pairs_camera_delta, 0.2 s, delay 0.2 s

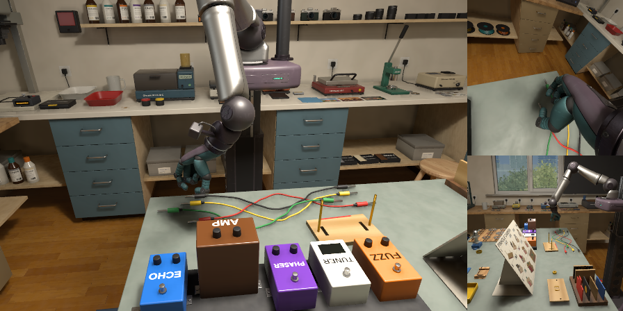R -105 95 747, -7 98 16, -79 -16 59, 16, tips 17 25 106, 17 69 107, 6 43 74, -10 40 66, -22 39 60. Base. Camera 499, -1 -91 -41

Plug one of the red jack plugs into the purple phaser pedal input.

position x=+36 y=+22 z=+29 rotation rx=+1.7 ry=+25.9 rz=+15.7 thumb thumb_x=+0 thumb_y=+0 thumb_z=+0 index index_x=+0 index_y=+0 index_z=+0 middle middle_x=+0 middle_y=+0 middle_z=+0 ring ring_x=+0 ring_y=+0 ring_z=+1 little little_x=+0 little_y=+0 little_z=+0 | base forward=+0 left=+0 turn_left=+0.0
